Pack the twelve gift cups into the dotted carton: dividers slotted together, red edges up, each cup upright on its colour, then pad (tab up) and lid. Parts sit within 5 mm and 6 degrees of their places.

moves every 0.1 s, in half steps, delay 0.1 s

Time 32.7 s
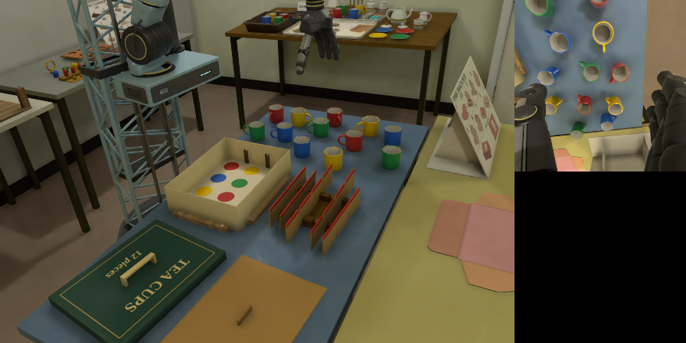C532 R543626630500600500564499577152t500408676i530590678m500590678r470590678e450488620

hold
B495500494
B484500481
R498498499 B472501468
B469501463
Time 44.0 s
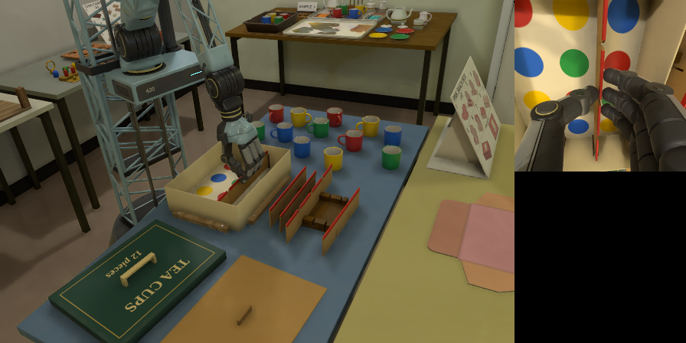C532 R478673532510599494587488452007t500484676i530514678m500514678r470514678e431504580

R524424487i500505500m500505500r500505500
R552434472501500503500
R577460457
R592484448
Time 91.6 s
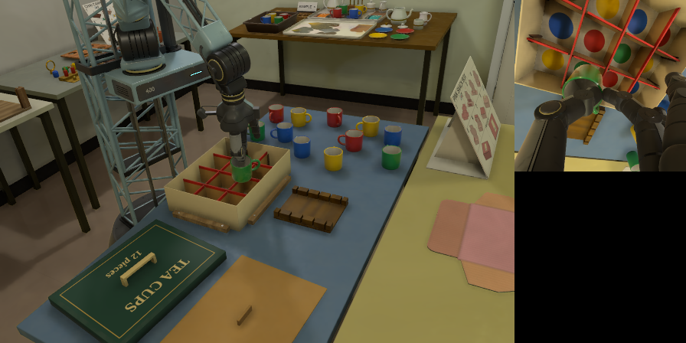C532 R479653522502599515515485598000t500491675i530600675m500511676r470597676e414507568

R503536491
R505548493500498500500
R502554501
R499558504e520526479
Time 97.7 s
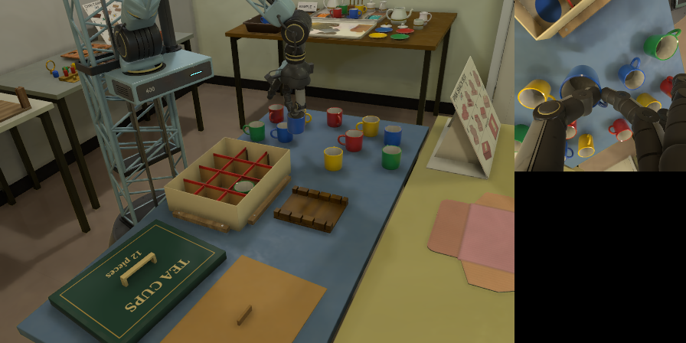C532 R516649581494598517464482592000t500489675i530608670m500509677r470604673e434502585

R428498420500532500500i500495503r500504497
R428500420500532500500
R427500419500532500500
R428500420499532502500
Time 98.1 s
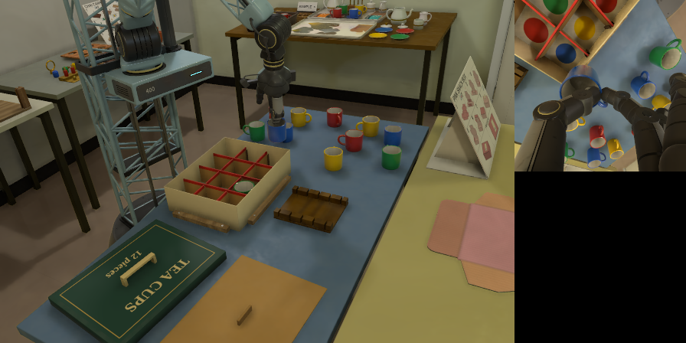C532 R501648564498598518488482598000t500489675i530603673m500509677r470602674e423499583

R428498422499532502500i500498501
R428498420500532500500
R428500420500530500500
R428500420497530501500
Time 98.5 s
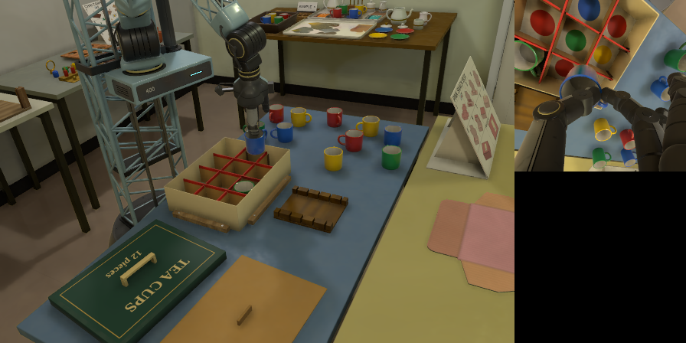C532 R485648547503598518511481598000t500489675i530602674m500509677r470602674e414499579

R430500422497532501500i500498501
R428500422500532500500
R428500420500532500500
R428504420499532502500
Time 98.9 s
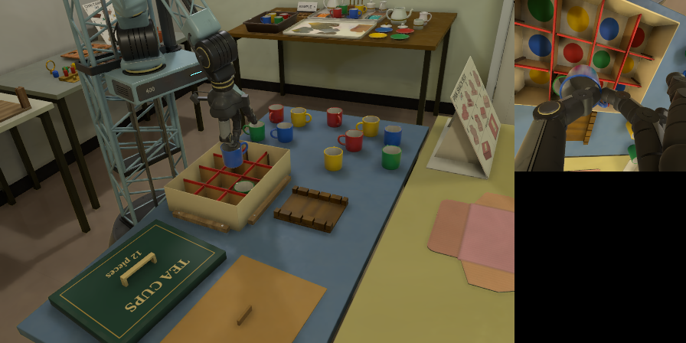C532 R470648529507598517534481592000t500489675i530600674m500509677r470602674e406499576

R432508423497530501500e479510480
R442520435498528499500e485514476
R456528451500522500500e488518475
R477522475499512502500
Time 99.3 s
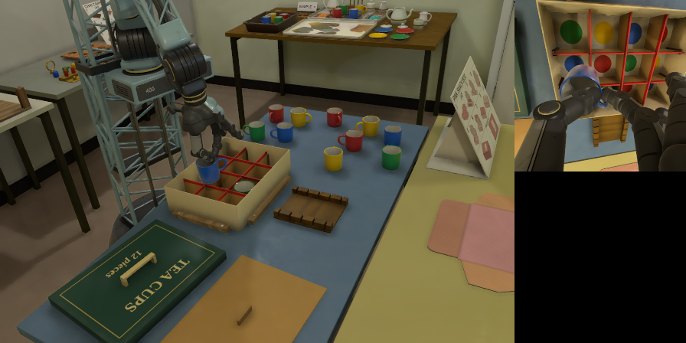C532 R456651514510598515554482582000t500489675i530600674m500509677r470602674e402503570

R492506493
hold
R500498500498500499500
hold
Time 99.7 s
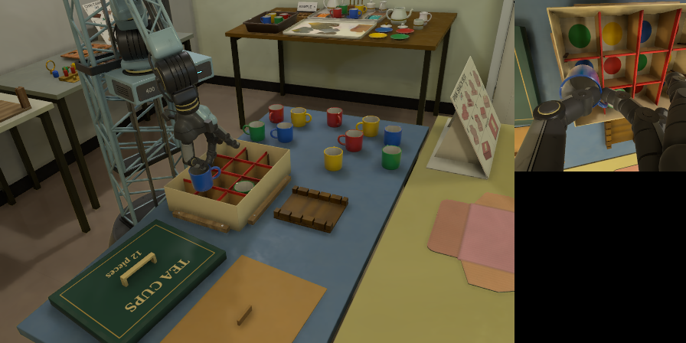C532 R454653512510598515556482581000t500489675i530600674m500509677r470602674e402503570

hold
hold
hold
R504518501
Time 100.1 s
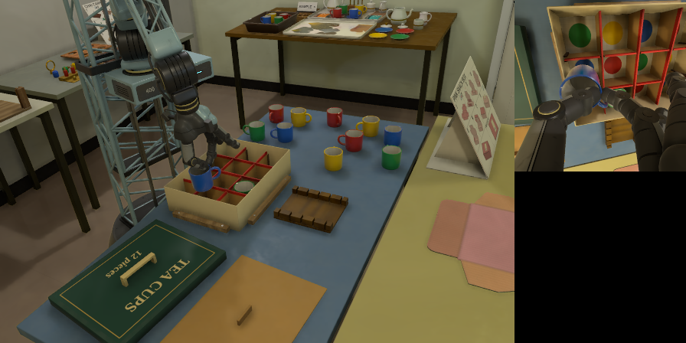C532 R455653512510598514556482581000t500489675i530600674m500509677r470602674e402503570

R508536503503500499500
R506550502
R500554500
R499556502
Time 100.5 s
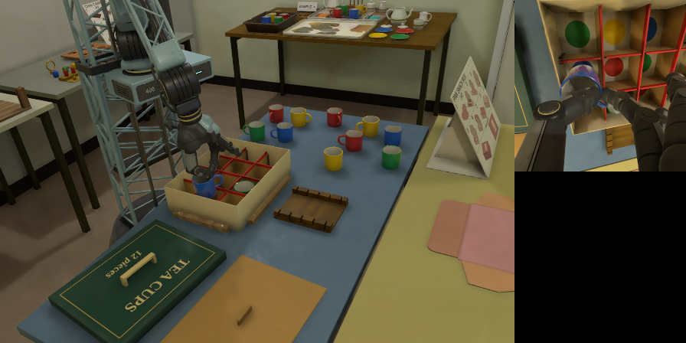C532 R455663512511598516556481580000t500489675i530600674m500509677r470602674e403508564

R502556501
R500548500
R500534500t500516492i500499500m500474486r500505497
R500520500t500506497m500491496r500502499
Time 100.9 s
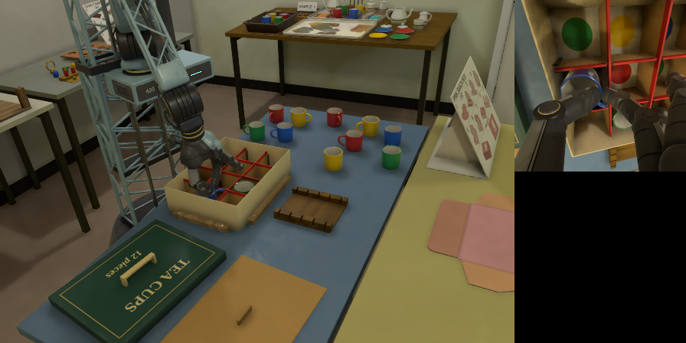C532 R456673512511598516556481580000t500489675i530600675m500509677r470602674e405514558

R500510500t500499500i500501500m500500501r500501500
Ri500501500m500501500r500499500
hold
Rt500500499m500501499r500498502
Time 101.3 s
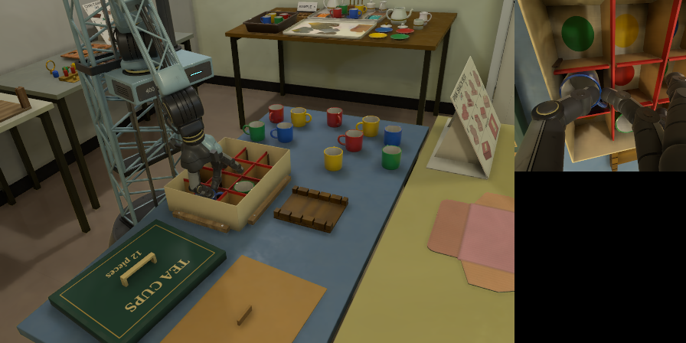C532 R455675512511598515556481580000t500487676i530600675m500510677r470601674e405515557

R501500503t500498500i500504497m500504500r500501500
Rt500497499
R501498503t500498500r500503499
R499484502t500495500i500508496m500509501r500509494
R501466503i500513492m500512502r500513491
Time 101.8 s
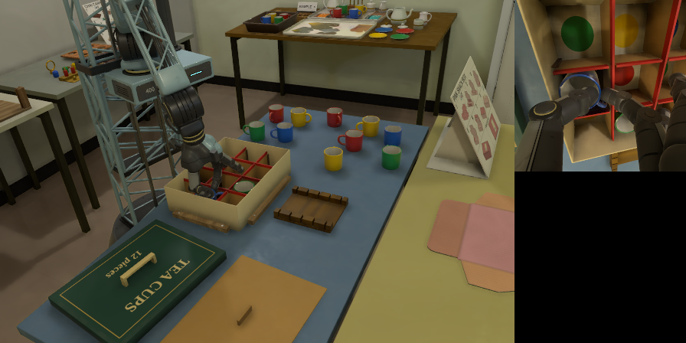C532 R456674512511598515556481580003t500484675i530604672m500511677r470603673e405514558

R513442507500504500500t500496500i500514490m500508501r500510493
R530430512500508500500i500511491m500502500r500513490
R558444527499512502500i500509492m500499500r500508493
R582470539499516502500i500509492m500498500r500507494e551478537
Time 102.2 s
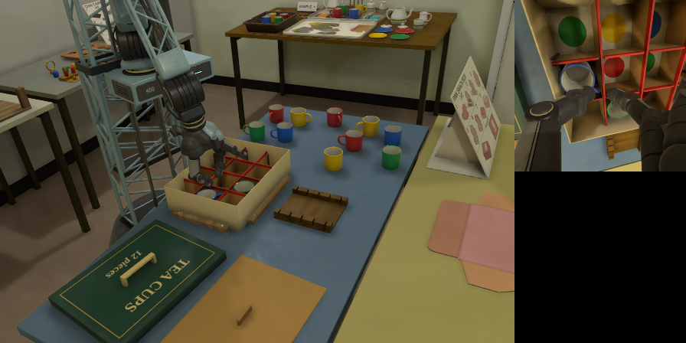C532 R460662514512598515559481578017t500480675i530617663m500520678r470614666e406507566

R593488543499520502500i500505496r500505496e560488529
R595496544500520500500i500505496r500506495e559496525
R594498546500518500500i500504496r500505496
R594500546498518499500r500505496
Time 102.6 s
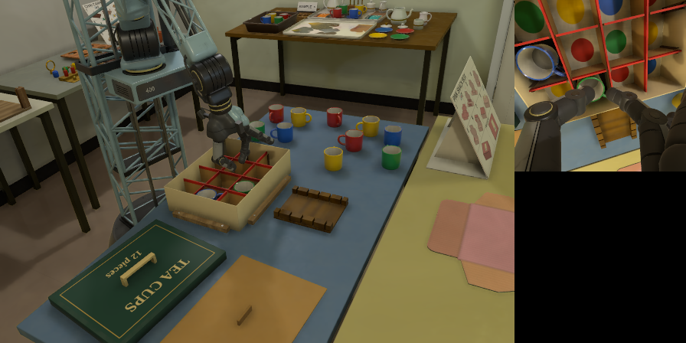C532 R480659524513598513570482569015t500480675i530623659m500519678r470618663e419505572

R594498546498520499500i500503497r500505496
R594498546500520500500r500505496
R595500544500518500500r500504496
R597500544498518499500i500504496
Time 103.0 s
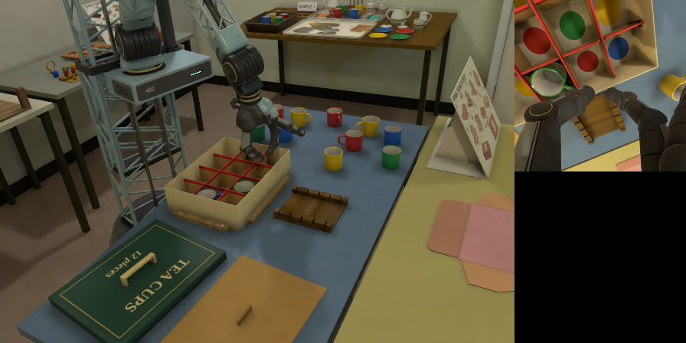C532 R500659534514599511580483558015t500480675i530622659m500519678r470623659e432506578

R594500546498518499500r500503497
R594498546500518500500
R594498546500518500500i500503497
R594498546500520500500r500504496
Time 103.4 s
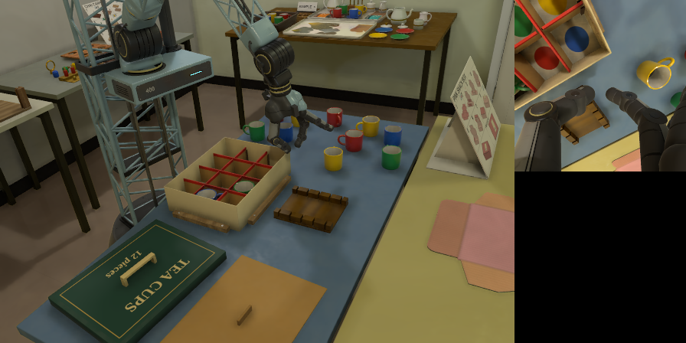C532 R521659543514599508587483546015t500480675i530622659m500519678r470622659e445509585

R594500546497520501500i500503497
R595502544497518501500e567520545
R594508546498518499500r500504496e566526542
R590516544500518500500e563532537
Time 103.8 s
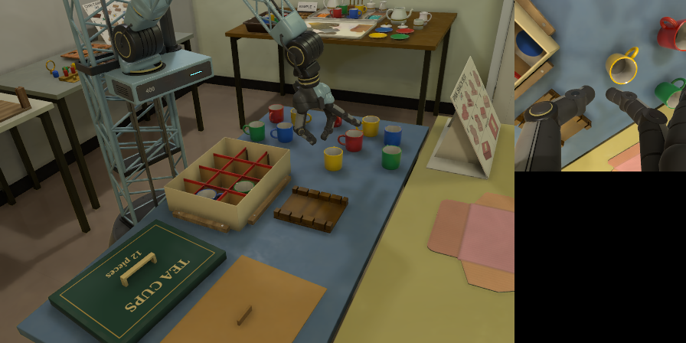C532 R542659553514599505593485533015t500480675i530621660m500519678r470622659e459514594

R575528535500516500500i500503497
R555536525498514499500
R527526514499508497500
R509508505i500503497
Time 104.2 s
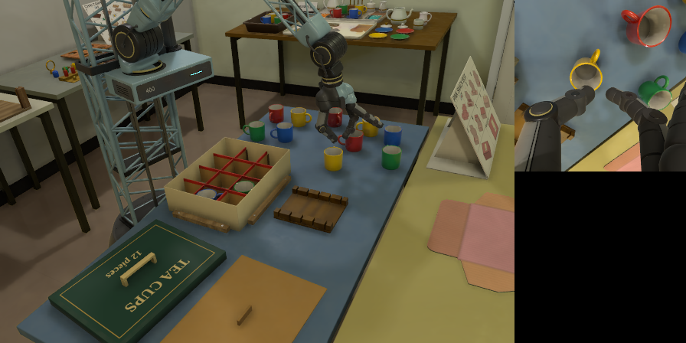C532 R556666560514599504596486522015t500480675i530620661m500519678r470622659e469520598

hold
R498500499i500503497
R500504500i500506495m500499500r500503497
R498524499t500501500i500506495m500497499
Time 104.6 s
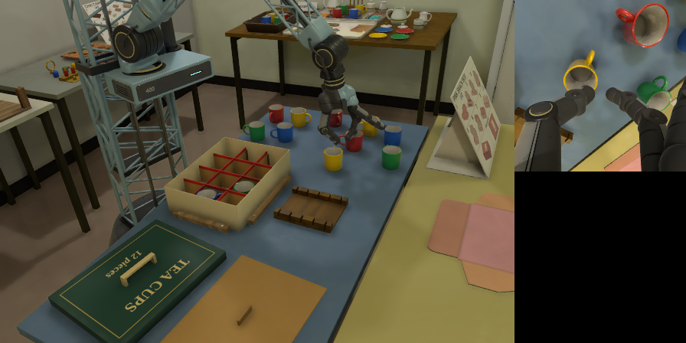C532 R556666561515599504596485522015t500480675i530619662m500518678r470622659e469521598

R496544499t500505499i500503497m500491497r500500499
R498550499t500502500i500503497m500499500r500503497
R500538500t500503499i500501499m500495498r500503497
R500522500t500499501i500502498m500503502r500506495
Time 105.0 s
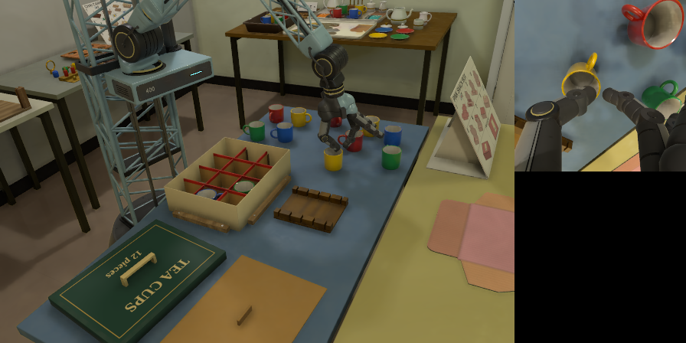C532 R556675560515599504596485522008t500482675i530623658m500514677r470619662e472526595

R500510500t500502501m500499502
Rt500503501m500499502
Rt500504500m500496500
Rt500505500m500494500
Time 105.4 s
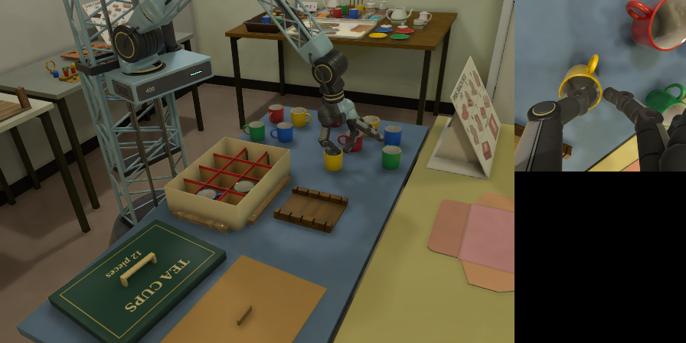C532 R556677560515599504596484522006t500484676i530624657m500513678r470624658e473526595

Rt500505500m500495500
Rt500502500m500496500
Rt500508496i500497503m500487493r500498501
R500498500t500516492i500493506m500474485r500495504
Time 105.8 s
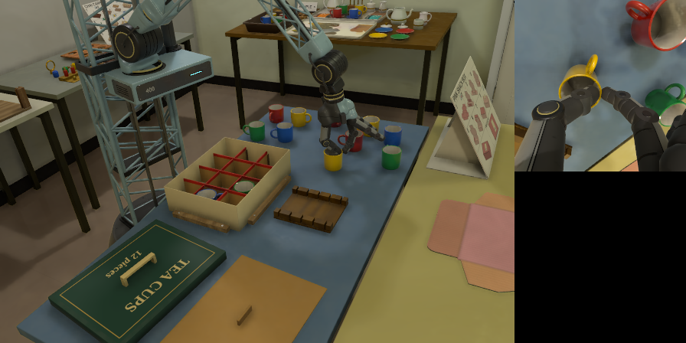C532 R556677560515599504596484522000t500487676i530624657m500510679r470624657e473526595

R500482500t500522488i500493506m500466479r500492507
R500458500i500492506m500468480r500493506
R498428499i500492506m500467481r500494504
R496408499499502502500t500521489i500492506r500495504
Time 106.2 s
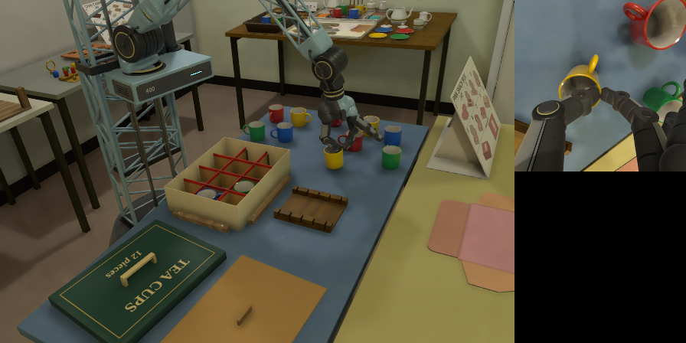C532 R556671560515599504596484522000t500489675i530616664m500508677r470613667e470521597

R484400497499512502500i500492505r500497502
R468408493500522500500i500492505
R438436485500526500500i500492505
R411464475500526500500i500492505r500498501e450452521
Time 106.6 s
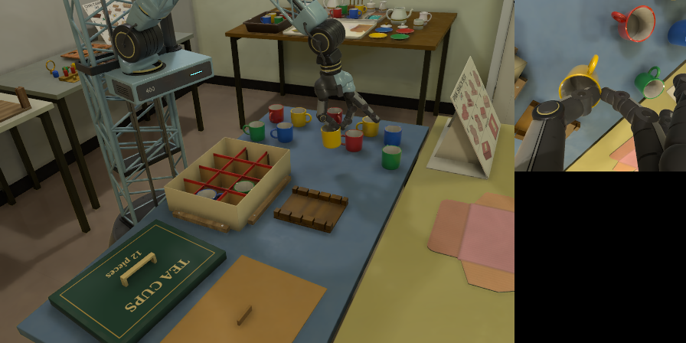C532 R551651559516599501598484511000t500489675i530606671m500508677r470608670e460509603

R400486471502526501500
R398496471501528503500r500497502
R398500471499528502500r500497502
R399500473499526502500
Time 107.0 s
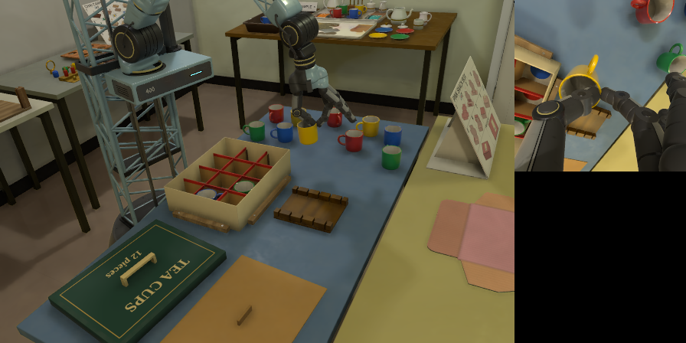C532 R530648553515599499598484491000t500489675i530599675m500508677r470606672e449501605

R399498473500526500500r500499500
R398500471502526501500
R397500473501526503500r500499500
R397500473499526502500r500496502
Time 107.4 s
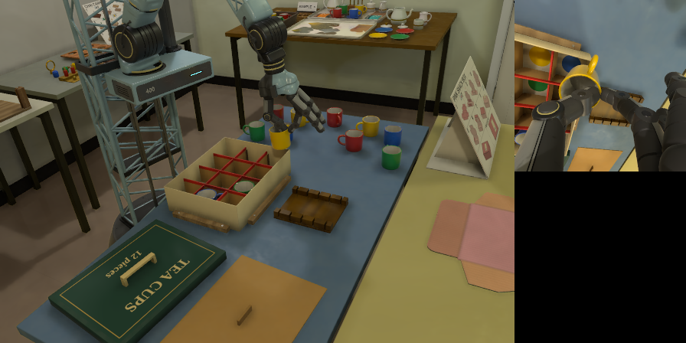C532 R508648547515599496595484472000t500489675i530599675m500508677r470604672e439495605

R399500473499526502500
R398500471502526501500r500496502
R399500473502526501500
R399498473499526502500r500497501
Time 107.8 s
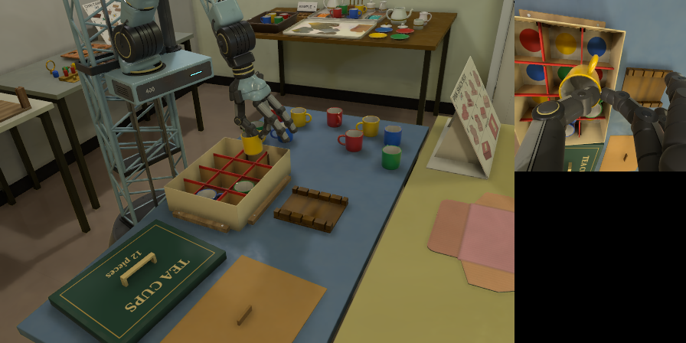C532 R486649540514599493587484453000t500489675i530599675m500508677r470599675e430491605

R399498473499526502500
R398500471499528502500r500497501
R398504471500528500500e476492496
R403510475502526501500e481496489
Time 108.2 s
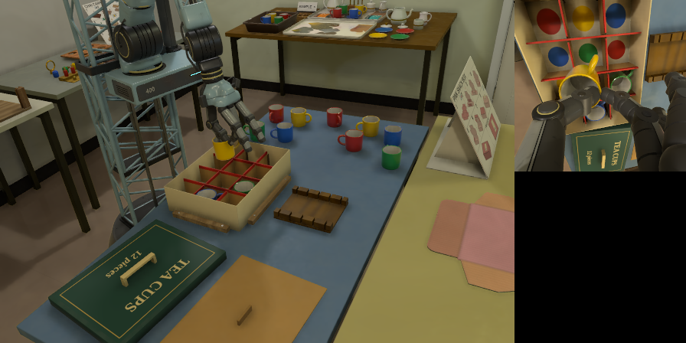C532 R464649534512599490576484437000t500489675i530599675m500508677r470596676e422488604

R419522478501522503500e486504478
R436528482499518502500
R465520492499510502500
R488506498
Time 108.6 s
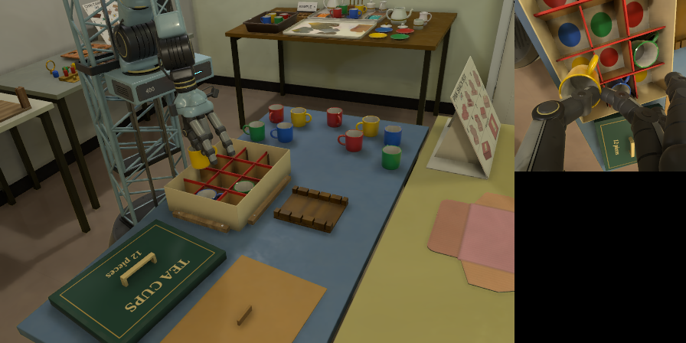C532 R447653530511599489565485426000t500489675i530599675m500508677r470595676e419489599

hold
hold
R503518499498502499500
R504538499498504499500
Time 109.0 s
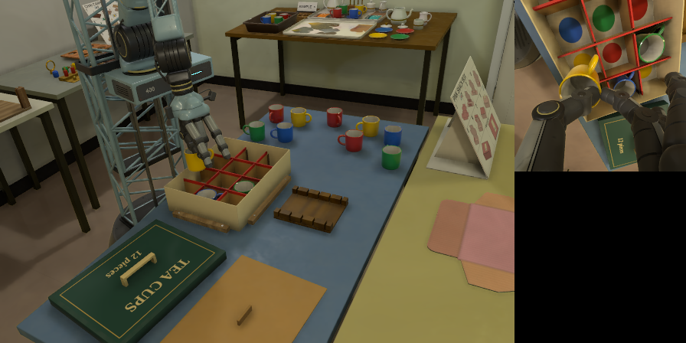C532 R447654529510599488565484425000t500489675i530599675m500508677r470595676e420490598

R502550501498504499500
R499552502
R499554502
R500558500
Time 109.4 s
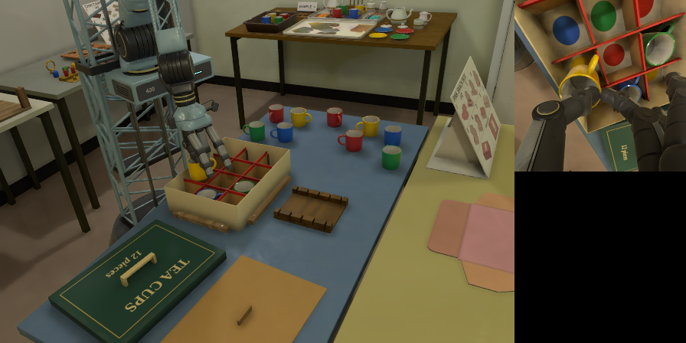C532 R447665530510599487563484424000t500489675i530599675m500508677r470595676e423495589

R500548500
R500534500501500498500t500516492m500475487r500499500
R500518500t500506497m500491496r500499500
R498510499t500499500m500500501r500501500
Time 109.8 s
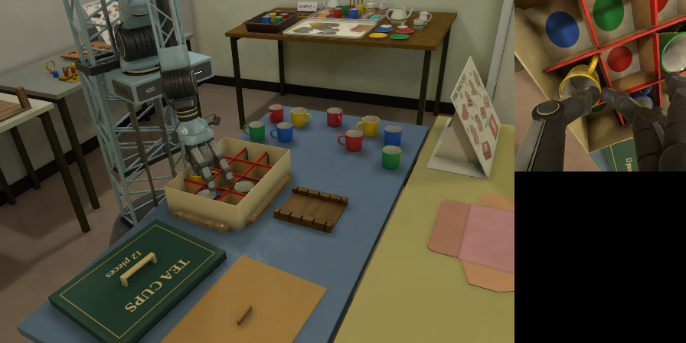C532 R447674530511599487563484424000t500488675i530599675m500508677r470595676e423500581

Rm500501500r500501500
hold
Rt500500499m500501499
Rt500498500m500503500
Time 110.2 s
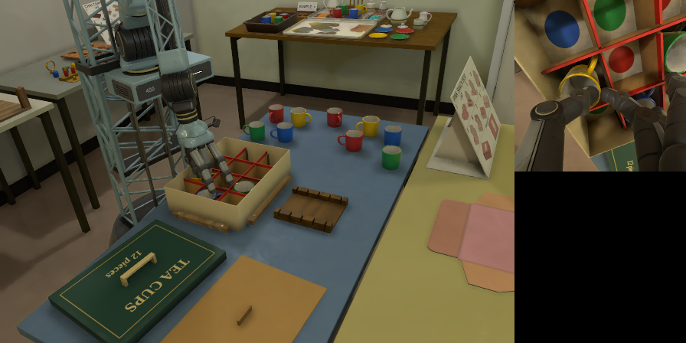C532 R447675529511599487563483424000t500486676i530599675m500509678r470596676e422500581

Rt500498499m500504500
R502498501
R502482501t500495500i500506497m500509501r500507497
R503462503t500495500i500514491m500512501r500517491
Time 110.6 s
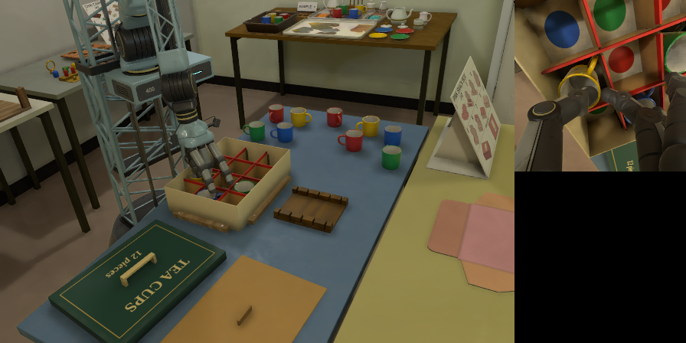C532 R447673529511599487563483424006t500483675i530601674m500512677r470597675e422499582

R511436517504506501500t500496501i500514491m500509501r500518489e503462565
R524422534508510503500i500513491m500503501r500514490e504456584
R545436560508514503500i500513490m500499501r500512491e508462579
R559464580507518505500i500510492m500498500r500510492e512474563
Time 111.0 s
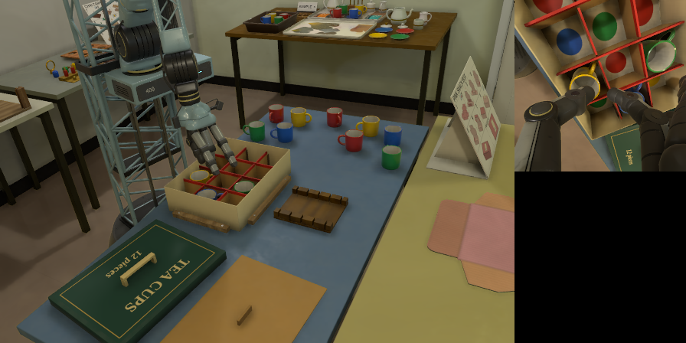C532 R453659537510599490558487420018t500479676i530618663m500520678r470617663e423491598

R567484587509520505500r500507494e515486548
R568492590507520505500i500503497e517492538
R566494589508518503500e514492532
R565496588506518502500i500501499r500501499e517494531
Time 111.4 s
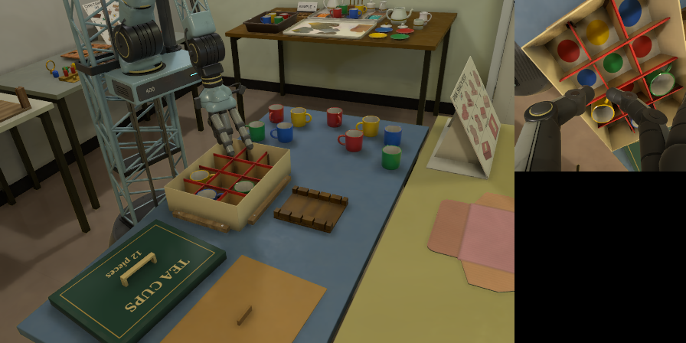C532 R467657556505600494546492412016t500479676i530622659m500519678r470624657e426488607

R563496586506518502500i500504496e517496529
R565496586503518503500i500504496e518498527
R566498584503518503500e521500524
R564498584502518501500i500504496e526502530
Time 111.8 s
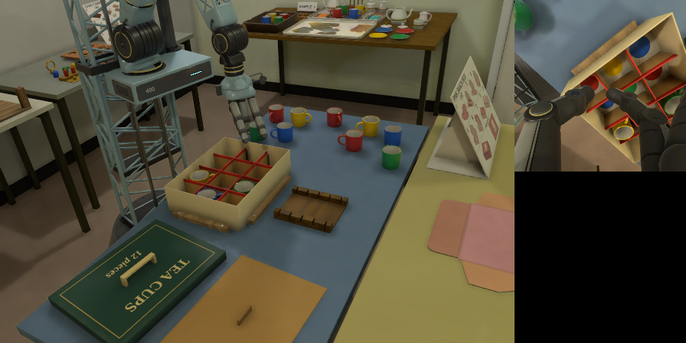C532 R481656575502600496534495406016t500479676i530622660m500519678r470624657e431488614

R564500584502518501500i500503497
R561500585500518500500
R562502583499518502500e534506542
R561502585499518502500e532508535
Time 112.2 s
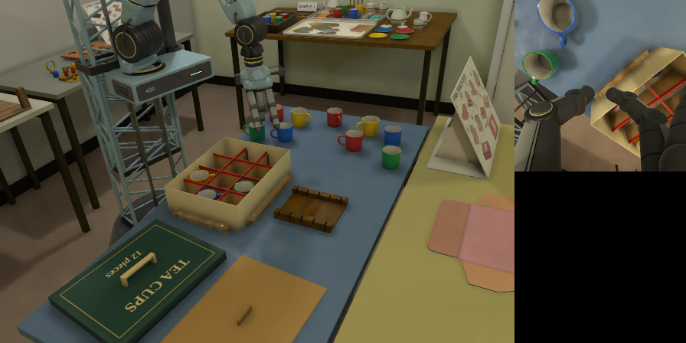C532 R494656594501600495520495402016t500479676i530621660m500519678r470624657e438489623

R564502584497516501500i500503497e537510540
R563504586496516501500
R561504585496518499500
R561506585496518499500i500503497
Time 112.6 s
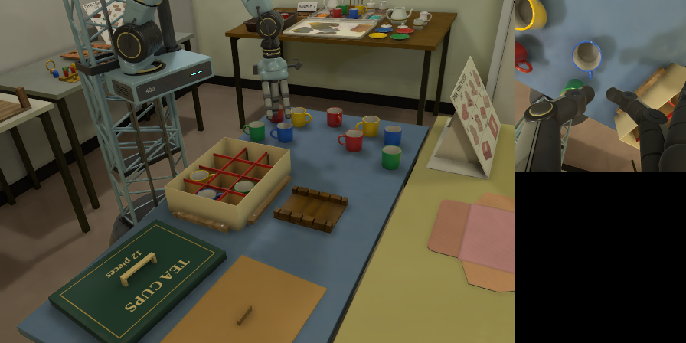C532 R508657612499600493507493401016t500479676i530620661m500519678r470624657e447491634

R564508584494518500500
R566514589494518500500
R563524586492518497500i500503497
R551538571492516497500
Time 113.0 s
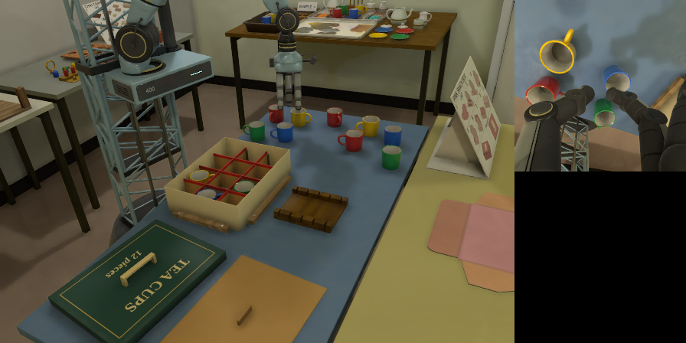C532 R521660631498599488493488401016t500479676i530619662m500519678r470624657e457497648

R538546554492512497500i500503497
R521530526i500507494
hold
R499498497501500498500i500508493
